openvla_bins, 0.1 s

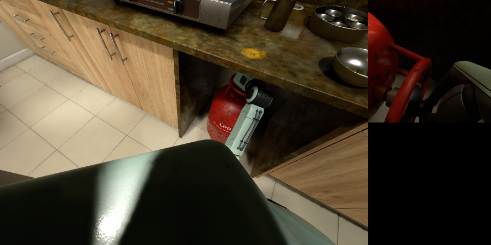R 340 -227 743, 67 -32 67, -68 -62 39, 0, tips 20 43 148, 22 67 150, 8 54 76, -14 52 68. Base. Head 76 58. Camera 1129, 0 -53 -85

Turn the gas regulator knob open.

128 128 128 128 120 115 0 128 128 128 128 128 128 128 128 128 128 128 128 128 128 128 128 128
